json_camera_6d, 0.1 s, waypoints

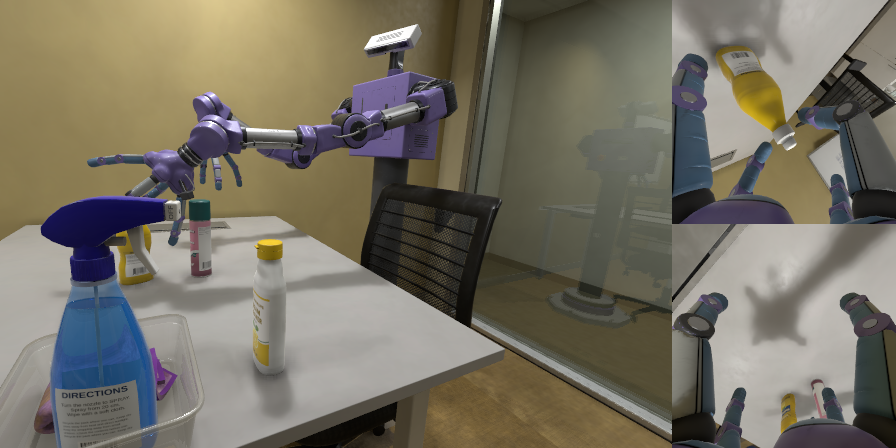R -467 -153 1203, -6 98 20, 58 20 -79, 195, tips 0 -110 179, 109 0 179, 0 109 179, -109 0 179. L -514 -49 821, -77 63 5, 11 21 -97, 61, tips 0 41 178, 130 0 169, 0 -40 178, -131 0 169. Camera 353, 6 -98 -20
{"right": {"position": [-0.467, -0.153, 1.203], "rotation": [0.816, -0.072, 0.574, 0.576, 0.196, -0.794], "gripper": 0.195, "thumb": [0.000, -0.110, 0.179], "index": [0.109, 0.000, 0.179], "middle": [0.000, 0.109, 0.179], "ring": [-0.109, 0.000, 0.179]}, "left": {"position": [-0.514, -0.049, 0.821], "rotation": [0.626, 0.745, 0.228, 0.107, 0.208, -0.972], "gripper": 0.061, "thumb": [0.000, 0.041, 0.178], "index": [0.130, 0.000, 0.169], "middle": [0.000, -0.040, 0.178], "ring": [-0.131, 0.000, 0.169]}}

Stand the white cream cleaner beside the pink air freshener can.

{"right": {"position": [-0.467, -0.153, 1.203], "rotation": [0.816, -0.072, 0.574, 0.575, 0.196, -0.794], "gripper": 0.195, "thumb": [0.000, -0.110, 0.179], "index": [0.109, 0.000, 0.179], "middle": [0.000, 0.109, 0.179], "ring": [-0.109, 0.000, 0.179]}, "left": {"position": [-0.514, -0.052, 0.821], "rotation": [0.626, 0.746, 0.228, 0.107, 0.208, -0.972], "gripper": 0.065, "thumb": [0.000, 0.042, 0.178], "index": [0.141, 0.000, 0.162], "middle": [0.000, -0.043, 0.178], "ring": [-0.141, 0.000, 0.162]}}
